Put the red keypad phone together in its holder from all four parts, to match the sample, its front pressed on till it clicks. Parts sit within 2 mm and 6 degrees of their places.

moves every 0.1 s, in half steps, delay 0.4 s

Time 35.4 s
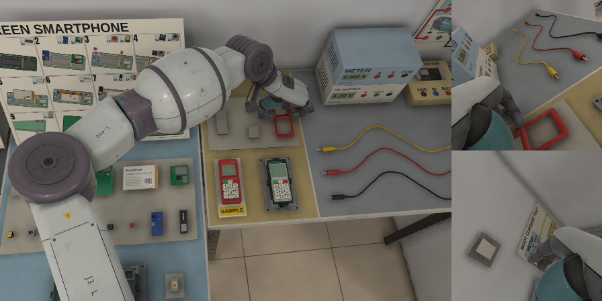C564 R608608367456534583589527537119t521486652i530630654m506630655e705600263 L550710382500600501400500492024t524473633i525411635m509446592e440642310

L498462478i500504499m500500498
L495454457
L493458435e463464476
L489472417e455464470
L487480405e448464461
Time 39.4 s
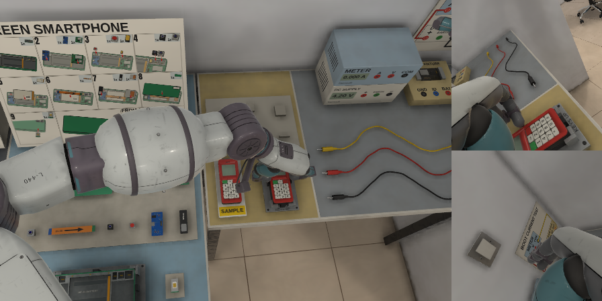C564 R608608367456534583589527537119t521486652i530630654m506630655e705600263 L545706336501600504400501494028t524475633i525409635m509446588e416631292

Lm500500502
L500500500
hold
Lt500499500i500501500
L499500502496498498500t500495500i500505500
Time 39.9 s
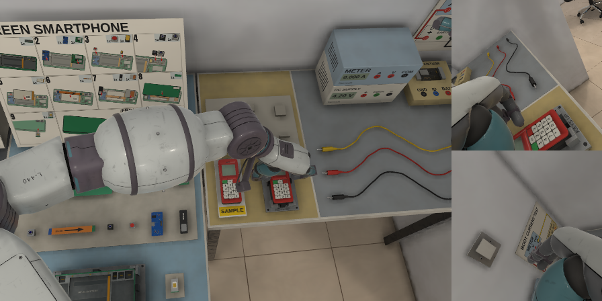C564 R608608367456534583589527537119t521486652i530630654m506630655e705600263 L545705336501600504400501494028t524476633i525408635m509446592e416630292

L500498504493496496500t500492500i500508500
L500500504492496498500t500489500i501510500
L500500504t500500499i500501499
Lt500505500i500501500
L499500502t500503500i500502500
L499502502t500498500
L499506502t500496500i500504500
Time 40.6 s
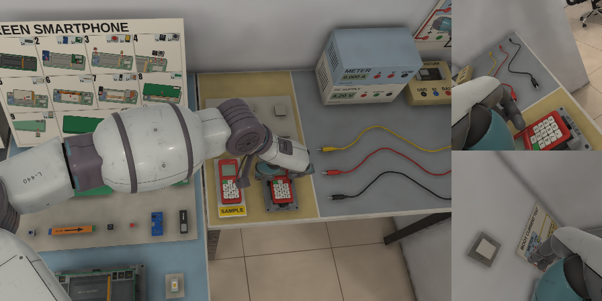C564 R608608367456534583589527537119t521486652i530630654m506630655e705600263 L545705337502600500400502491015t524467633i526417635m509446592e416632292

L500512500t500495500i500502500
L500514500t500496500
L500520500
L500526500t501500500
L498530499t501496499i501505499m500500498e501510503
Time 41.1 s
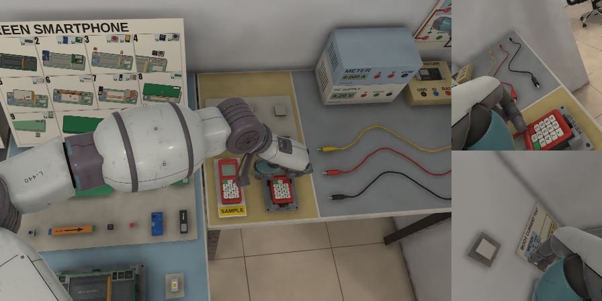C564 R608608367456534583589527537119t521486652i530630654m506630655e705600263 L545705337502600500400502491015t524468633i526419635m509446592e417632292

L498532499t501492498i501508498m500501496e503510504
L498532499t501491498i501510498e501510503
Lt501492499m500500496
Li501506500m500500496
Li500504501m500500496
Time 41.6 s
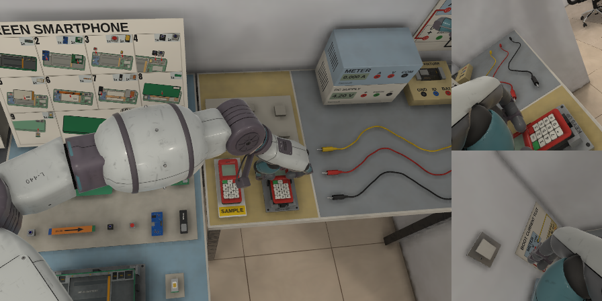C564 R608608366456534583589527537119t521486652i530630654m506630655e705600263 L545706337502600500400502491011t524465631i526421633m509446591e417633292

Lt500499502i500502502
L495514497t500504505i499497505m500500499
L495496497t498512510i497489508m500500504
L495484497t498522512i495478512m500499508
L498474499t499523510i496478509m500499508
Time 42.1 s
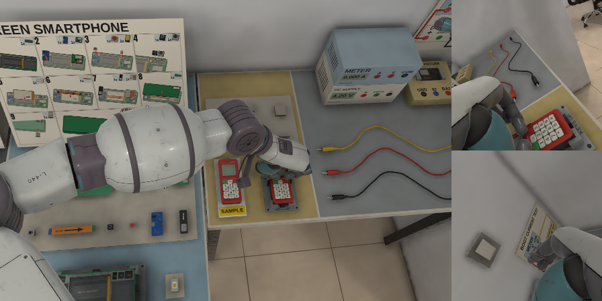C564 R608608366456534583589527537119t521486652i530630654m506630655e705600263 L546707338503600500400503491000t525456629i528427630m509447585e417633293

L497472494505500498500t499522508i497480507e490482488
L496468486514500496500t498514504i498490503e481474476
L490456472520500492500t498504502i499497502e467468460
L487440459525502491500t499499500i500501500
L483430450527500492500t501497499
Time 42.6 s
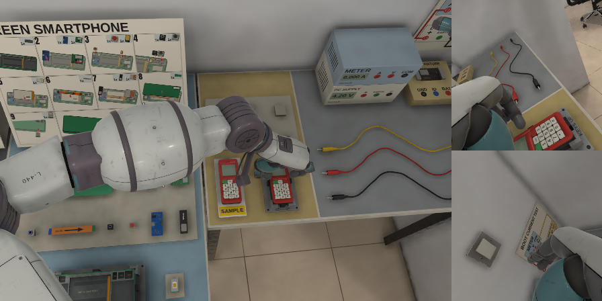C564 R608608367456534583589527537119t521486652i530630654m506630655e705600263 L545703337502600500400502491030t523476641i523406643m509446592e416632292

L482420448527500492500
L483422450525500491500i500501500e455464431
L484432453525500491500
L487450464523500492500
L492464476520502492500
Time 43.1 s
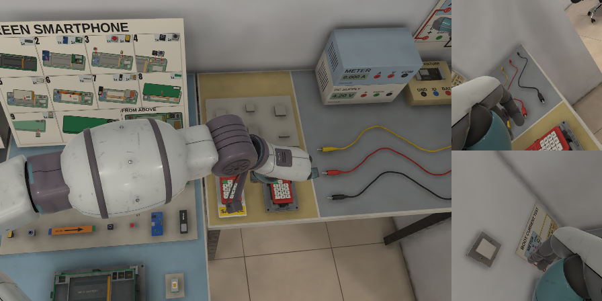C564 R608608367455534583589527537119t521486652i530630654m506630655e706599263 L542688329509598520401510493039t522483643i522401645m509446593e408624281

L497484489
L499496497504500497500
hold
L500502500500500500500
hold
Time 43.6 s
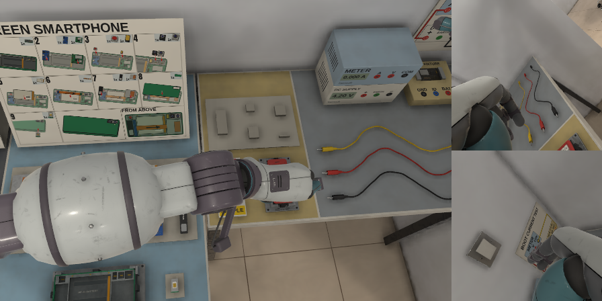C564 R608608367455534583589527537119t521486652i530630654m506630655e705600263 L539674320516590540402519496038t522482643i522402645m509446593e398618266

hold
hold
hold
hold
hold
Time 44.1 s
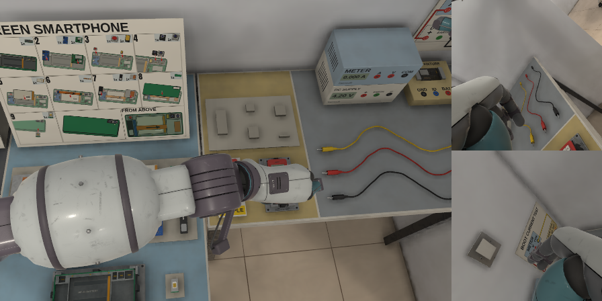C564 R608608367456534583589527537119t521486652i530630654m506630655e705600263 L539674320516590540402519496038t522482643i522402645m509446593e397619265

hold
hold
hold
hold
